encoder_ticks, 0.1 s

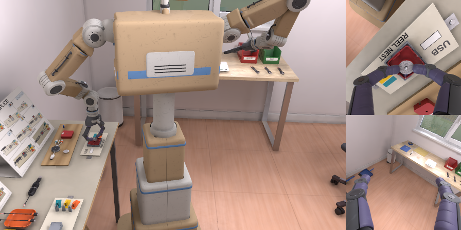R joints 30 132 -103 144 41 10 146, 270 -443 469, 88 23 -41, 34 -92 21, 126, tips 0 -74 146, 0 74 147. L joints 4 47 -49 96 -51 -48 47, 181 328 34, 0 1 -100, -59 81 1, 21, tips 0 24 130, 0 -14 131. Torso joints 722. Base. Camera -1309 254 1001, 85 -19 -49, -21 -98 3
2393,3551,875,3682,2513,2166,3706,126,0,-74,146,0,74,147,2093,2580,1486,3146,1466,1506,2582,21,0,24,130,0,-14,131,722,0,0,2048

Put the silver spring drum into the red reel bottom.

2393,3551,875,3682,2513,2166,3706,126,0,-74,146,0,74,147,2093,2576,1481,3129,1485,1511,2563,7,0,18,128,0,-5,126,722,0,0,2048
